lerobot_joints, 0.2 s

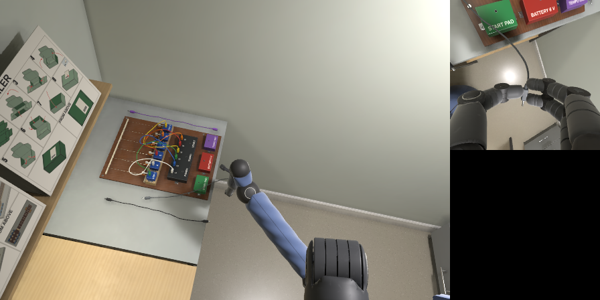R joints -18 10 46 121 18 -107 56, 288 -741 136, -6 -28 -96, -41 -87 28, 4, tips 0 -14 158, 15 11 160, -15 13 160. Torso joints 934. Base. Camera 391 41 1557, -1 -56 -83, -98 -16 12
{"j1.pos": -17.7, "j2.pos": 10.0, "j3.pos": 45.8, "j4.pos": 120.6, "j5.pos": 17.9, "j6.pos": -106.9, "j7.pos": 56.4, "grip.pos": 2, "thumb_x.pos": 0.0, "thumb_y.pos": -14.0, "thumb_z.pos": 158.4, "index_x.pos": 15.2, "index_y.pos": 11.2, "index_z.pos": 159.6, "middle_x.pos": -15.2, "middle_y.pos": 13.2, "middle_z.pos": 159.7, "t1.pos": 934.4, "forward.pos": 0.0, "left.pos": 0.0, "turn_left.pos": 0.0}

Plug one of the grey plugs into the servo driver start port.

{"j1.pos": -19.7, "j2.pos": 14.4, "j3.pos": 44.6, "j4.pos": 118.9, "j5.pos": 19.4, "j6.pos": -101.4, "j7.pos": 64.1, "grip.pos": 0, "thumb_x.pos": 0.0, "thumb_y.pos": -6.8, "thumb_z.pos": 154.2, "index_x.pos": 15.2, "index_y.pos": 5.3, "index_z.pos": 156.5, "middle_x.pos": -15.2, "middle_y.pos": 7.5, "middle_z.pos": 156.7, "t1.pos": 934.4, "forward.pos": -0.1, "left.pos": 0.0, "turn_left.pos": 0.0}
